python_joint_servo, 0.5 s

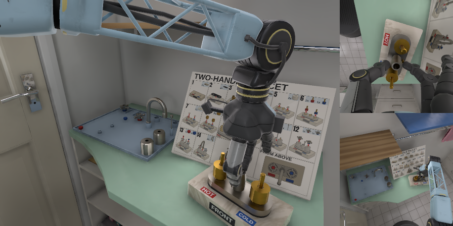R joints 15 19 -15 85 5 77 -31, 652 -285 935, 1 0 -100, 100 2 1, 32, tips 0 -29 175, 30 117 163, 0 27 178, -30 117 163. Torso joints 172. Camera 249 -393 1250, 72 56 -40, 61 -79 -1
arm.servo_j([0.256, 0.325, -0.256, 1.480, 0.088, 1.343, -0.539])
arm.gripper.move(0.032)
arm.move_thumb(0.000, -0.029, 0.175)
arm.move_index(0.030, 0.117, 0.163)
arm.move_middle(0.000, 0.027, 0.178)
arm.move_ring(-0.030, 0.117, 0.163)
torso.move(0.172)

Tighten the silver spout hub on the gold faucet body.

arm.servo_j([0.330, 0.322, -0.159, 1.478, 0.059, 1.343, -1.121])
arm.gripper.move(0.022)
arm.move_thumb(0.000, -0.023, 0.175)
arm.move_index(0.030, 0.125, 0.157)
arm.move_middle(0.000, 0.021, 0.178)
arm.move_ring(-0.030, 0.124, 0.157)
